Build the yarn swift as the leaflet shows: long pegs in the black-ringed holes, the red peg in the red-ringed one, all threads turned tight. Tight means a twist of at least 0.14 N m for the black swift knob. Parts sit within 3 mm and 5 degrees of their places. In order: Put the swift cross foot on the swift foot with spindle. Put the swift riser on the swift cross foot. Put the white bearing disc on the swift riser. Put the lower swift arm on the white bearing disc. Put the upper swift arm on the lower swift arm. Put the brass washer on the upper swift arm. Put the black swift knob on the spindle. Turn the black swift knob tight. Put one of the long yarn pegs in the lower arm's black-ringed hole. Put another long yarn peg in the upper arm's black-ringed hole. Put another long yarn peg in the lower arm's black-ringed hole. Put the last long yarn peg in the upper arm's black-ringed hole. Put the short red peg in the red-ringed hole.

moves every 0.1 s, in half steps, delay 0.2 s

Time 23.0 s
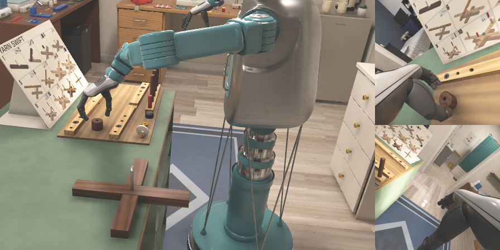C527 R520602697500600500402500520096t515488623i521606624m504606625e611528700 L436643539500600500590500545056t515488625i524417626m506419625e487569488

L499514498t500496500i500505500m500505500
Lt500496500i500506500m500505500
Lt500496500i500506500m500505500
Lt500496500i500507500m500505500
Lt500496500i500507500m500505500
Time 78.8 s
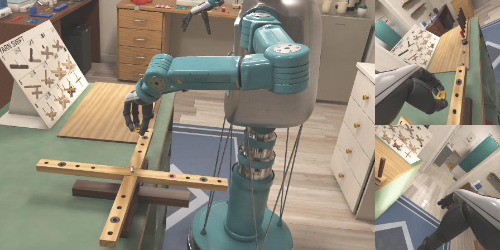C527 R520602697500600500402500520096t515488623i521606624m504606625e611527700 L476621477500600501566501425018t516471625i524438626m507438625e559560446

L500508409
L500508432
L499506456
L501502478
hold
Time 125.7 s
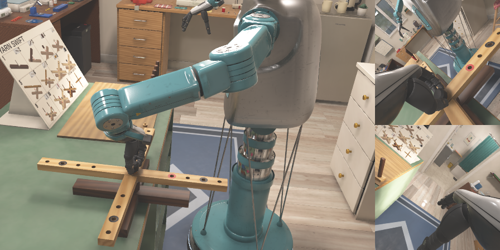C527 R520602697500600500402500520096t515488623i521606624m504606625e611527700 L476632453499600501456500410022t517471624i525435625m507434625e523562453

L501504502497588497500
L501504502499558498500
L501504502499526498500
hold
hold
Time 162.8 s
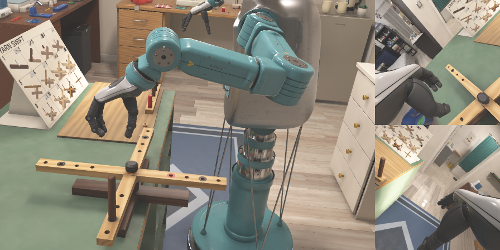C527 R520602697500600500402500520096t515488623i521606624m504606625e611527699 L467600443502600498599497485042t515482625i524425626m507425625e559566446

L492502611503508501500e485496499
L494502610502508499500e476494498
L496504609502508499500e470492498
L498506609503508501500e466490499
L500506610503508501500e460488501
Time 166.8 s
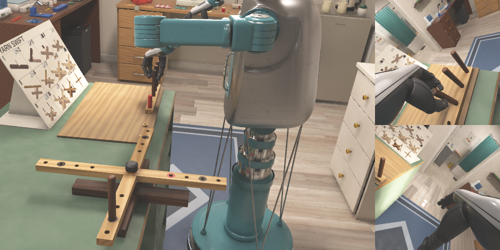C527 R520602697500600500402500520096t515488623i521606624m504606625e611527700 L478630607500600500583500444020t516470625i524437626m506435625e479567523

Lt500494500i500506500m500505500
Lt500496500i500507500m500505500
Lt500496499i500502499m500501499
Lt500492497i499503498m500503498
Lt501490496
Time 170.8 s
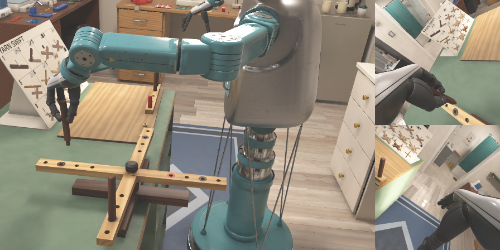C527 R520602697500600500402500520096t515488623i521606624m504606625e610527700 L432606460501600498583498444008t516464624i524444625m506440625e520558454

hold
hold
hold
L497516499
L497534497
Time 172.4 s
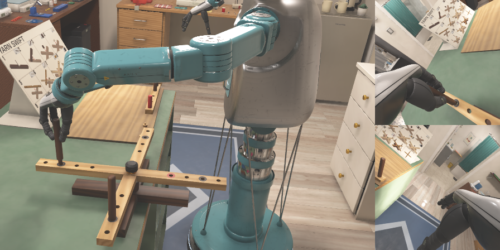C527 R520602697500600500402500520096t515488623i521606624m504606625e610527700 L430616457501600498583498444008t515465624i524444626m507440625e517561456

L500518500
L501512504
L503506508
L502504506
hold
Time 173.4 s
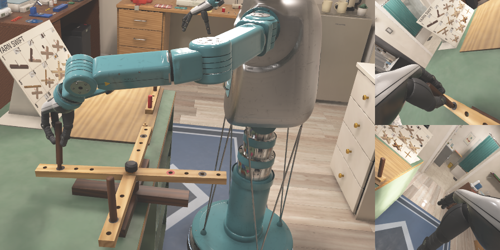C527 R520602697500600500402500520096t515488623i521606624m504606625e610527700 L431620458501600497583498444007t515464624i523445626m507440625e518561455

L500458500
L500462500t501493498
L500470500
L500482500
hold
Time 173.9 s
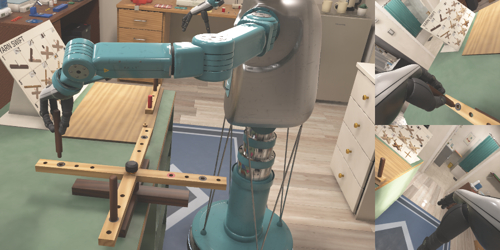C527 R520602697500600500402500520096t515488623i521606624m504606625e610527700 L430610458501600497583498444007t515464624i523445625m507440625e518559455

hold
hold
L501512497506500500500
L502522493511500502500
L501528491511498502500
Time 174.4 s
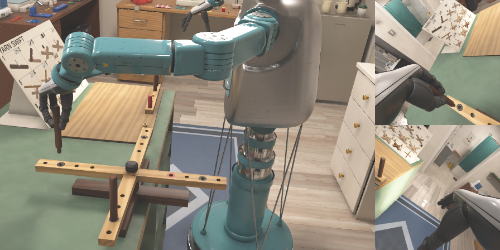C527 R520602697500600500402500520096t515488623i521606624m504606625e610527700 L430608458501600498583498444008t515465624i524445626m507440625e518559455

L501530491509498501500
L501526496
L499520498503500501500
L500512500
hold
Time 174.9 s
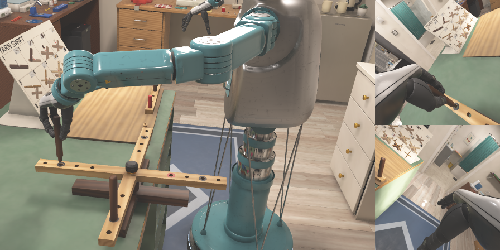C527 R520602697500600500402500520096t515488623i521606624m504606625e610527700 L431615457499600506583504445008t515465624i524445626m507440625e517562456

hold
hold
L500502500
L502506499t502492498m499505498
L502510499
L502514499
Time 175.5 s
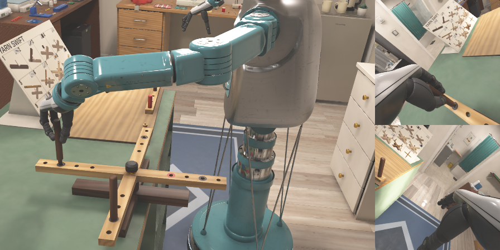C527 R520602697500600500402500520096t515488623i521606624m504606625e610527700 L431617457499600506583504445008t515465624i524445626m507440625e518562455

L500518500
L501518502
L501510508
L502504512
L501500510t499493497
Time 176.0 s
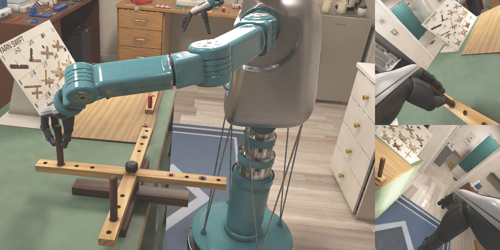C527 R520602697500600500402500520096t515488623i521606624m504606625e610527700 L431621457499600506583504445008t517464624i524444626m506440625e518563455

hold
hold
hold
Lt500494499i500502499m500503499
L500498500t500498500i500501500m500501500
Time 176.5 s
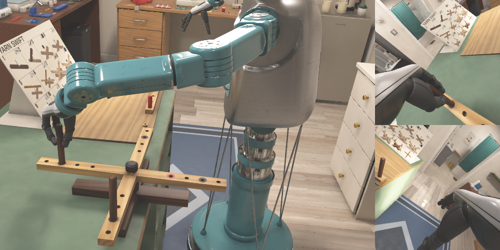C527 R520602697500600500402500520096t515488623i521606624m504606625e610527700 L431621458499600506583504445008t516465624i524444626m506440625e518563455

L500496500t500501500i500499500m500499500
L500492500i500498500m500499500
L501476502t500502500i500498500m500498500
L501456502t500502500i500497500m500497500
L500426500t500506500i500493500m500494500
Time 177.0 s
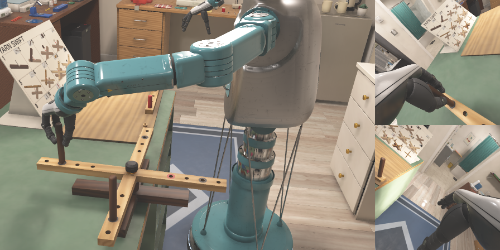C527 R520602697500600500402500520096t515488623i521606624m504606625e610527700 L431618459499600506583504445011t516467624i524442626m506438625e519562455

L501410508t500511500i500486500m500489500
L512424540t500513500i500484500m500488500
L522452575497500499500i500489500m500492500
L530478598m500497500
L533492607
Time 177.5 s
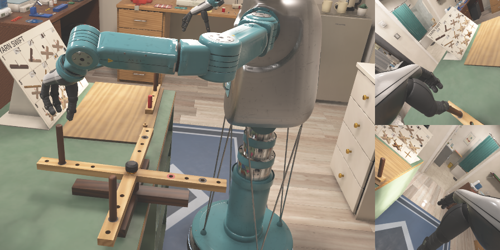C527 R520602697500600500402500520096t515488623i521606624m504606625e610527700 L433600467499600505583504445039t516480624i524426626m506425625e523559453

L534500609
L534500609
L534500611500502500500
L534502611
L534504609499500498500e479494507
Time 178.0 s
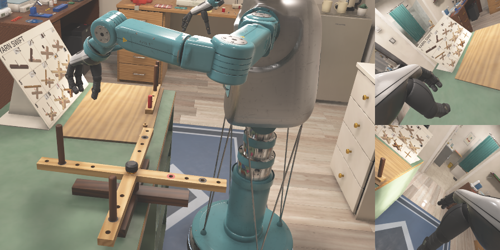C527 R520602697500600500402500520096t515488623i521606624m504606625e610527700 L442599495499600504583503445042t516481624i524425626m506425625e527559451

L534504609e472490510
L534506609
L534508609
L534510609
L534512609500500500500
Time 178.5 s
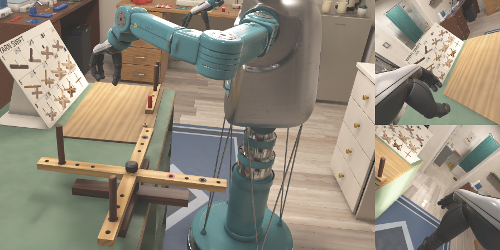C527 R520602697500600500402500520096t515488623i521606624m504606625e610527700 L451601524500600503583502445042t516481624i524425626m506425625e519557455

L534514609
L532514610e431490556
L534514609500500500500
L533514607
L533516607499500498500
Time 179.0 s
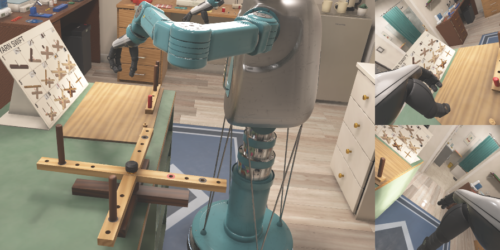C527 R520602697500600500402500520096t515488623i521606624m504606625e610527700 L459604553499600502583502445042t516481624i524425626m506425625e501556468

L534518609e434500595
L534518609498502501500e440500601
L533518607e449502609
L533518607500500500500
L533520607
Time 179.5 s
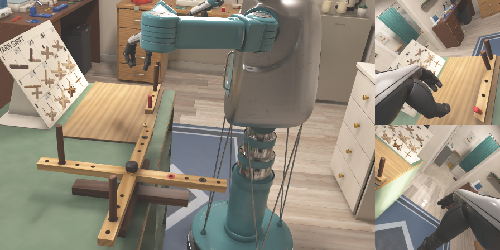C527 R520602697501600500402500520096t515488623i521606624m504606625e610527700 L468609582500600501583501444042t516481624i524425626m506425625e485556494

L533520607500500500500
L533520607498500501500e488510618
L531520601e498508615
L530518591e505510600
L522514571e509510573
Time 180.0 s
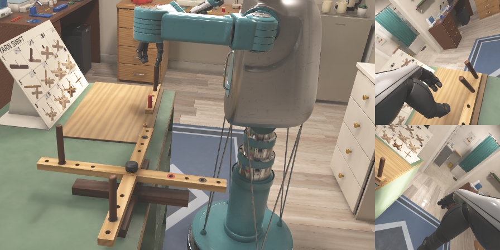C527 R520602697501600500402500520096t515488623i521606624m504606625e610527700 L476614610500600500583500444042t516481624i524425626m506425625e479559525

L514508546
L507506521
hold
L500500500
hold
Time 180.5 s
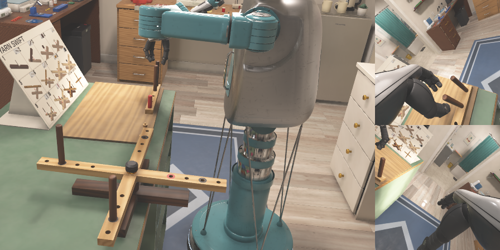C527 R520602697500600500402500520096t515488623i521606624m504606625e610527700 L480617621500600500583500444042t516481624i524425626m506425625e481561536

hold
L498514501t500494500i500506500m500505500
L496528499
L497542499i500506500m500505500
L498548501t499496500i500507500m500505500
L498550501t499496500i500506500m500505500
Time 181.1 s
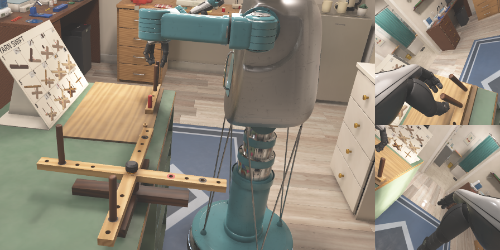C527 R520602697500600500402500520096t515488623i521606624m504606625e610527700 L479622621500600500583500444031t516476624i524430626m506429625e481564536

L498546501i500507500m500505500
L500538500t500496500i500507500m500505500
L502528499t500496500i500507500m500505500e501510504
L500514500t500496500i500507499m500505500
Lt500496500i500507499m500505500
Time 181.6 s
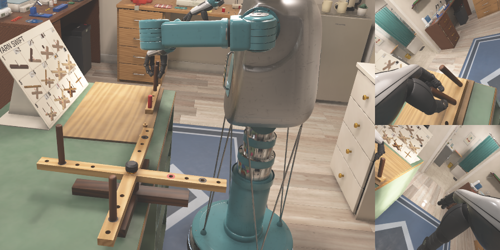C527 R520602697500600500402500520096t515488623i521606624m504606625e610527700 L479633621500600500583500444017t515471624i524441626m506437625e482570537

Lt500495500i500506500m500505500
Lt500495500i500505500m500505500
L500500500499500498500t500497499i499501499m500501499
Lt501493498i499501499m500503498
Lt501492497i499501498
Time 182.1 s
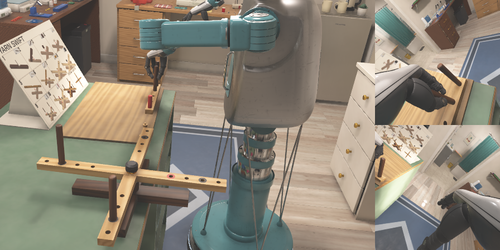C527 R520602697500600500402500520096t515488623i521606624m504606625e610527700 L479633621500600500583500444008t515468625i524448626m506442626e482570537

L500490500t501491498i499504499m500506498
L500470500t500492498
L499450492500502500500
L501440478500506500500
L500444451498512501500
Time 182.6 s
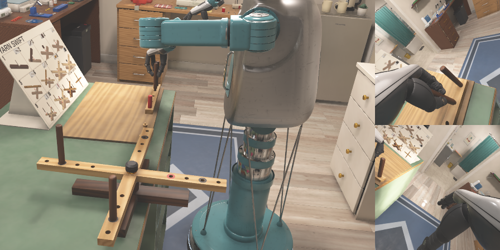C527 R520602697500600500402500520096t515488623i521606624m504606625e610527700 L479627620501600500583499444007t515466624i524448626m507442626e481567536

L500458420498520501500e490464410
L499470399498524501500e496468385
L500474392497526499500e506474371
L500476392497526499500e518478369
L500476392497526499500e530478369
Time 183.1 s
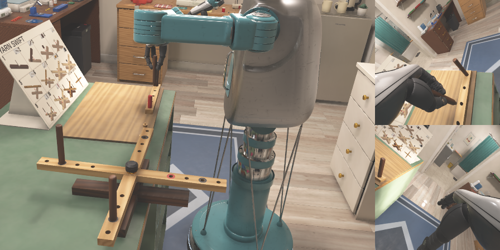C527 R520602697500600500402500520096t515488623i521606624m504606625e610527700 L479616599500600499572499430007t515466624i524448626m507442626e480559512

L500478390497526499500e544480370
L499480388497526499500e558484374
L499484388497524499500e569490383
L500486390497522499500e579494388
L502488389497522499500e588500399
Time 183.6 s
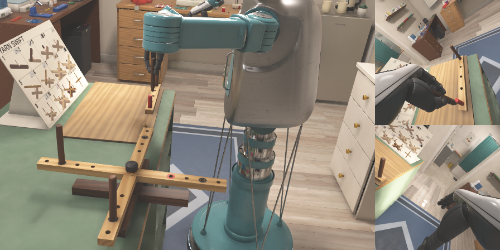C527 R520602697500600500402500520096t515488623i521606624m504606625e610527700 L479611570499600497554498416007t515466624i524448626m507442626e493555478

L501490387497522499500e597506407
L499492388497526499500
L498494386497530499500
L498496386497534499500
L498496386497534499500
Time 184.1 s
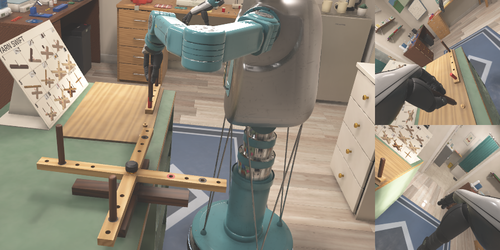C527 R520602697500600500402500520096t515488623i521606624m504606625e610527700 L480608541498600496534497406007t515466624i524448626m507442626e518557455

L499496388497532499500
L499498388497530497500
L498498391497528499500
L497500395497526499500
L499500413497522499500e523508494
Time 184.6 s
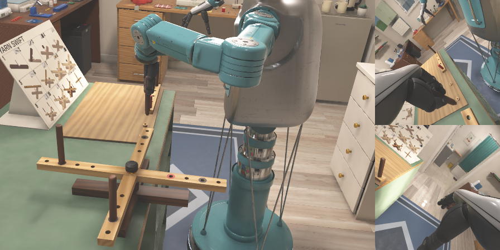C527 R520602697500600500402500520096t515488623i521606624m504606625e610527700 L480607512497600496506496400007t515466624i524448626m507442626e536559448

L499500437496516499500e512508498
L499502462496510499500
hold
hold
hold
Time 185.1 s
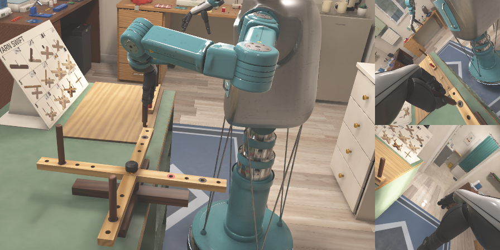C527 R520602697500600500402500520096t515488623i521606624m504606625e610527699 L480607498497600495493494400007t515466624i524448626m507442626e540561447

L500512500
L501522502502500499500
L501528504
L499530504502500499500
L501526502
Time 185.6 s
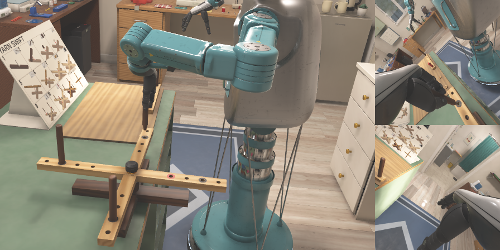C527 R520602697500600500402500520096t515488623i521606624m504606625e610527700 L480611498497600495493495400007t515466624i524448626m507442626e540561447

L500520500
L500512500
hold
hold
hold
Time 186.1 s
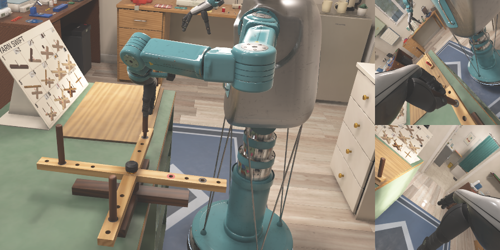C527 R520602697500600500402500520096t515488623i521606624m504606625e610527700 L480615499498600495493495400007t515466624i524448626m507442626e540561447

L500502500
L499506503t499493498i499502499m499506497
L499512503
L500514500
L500516500
L500518500
L500512500
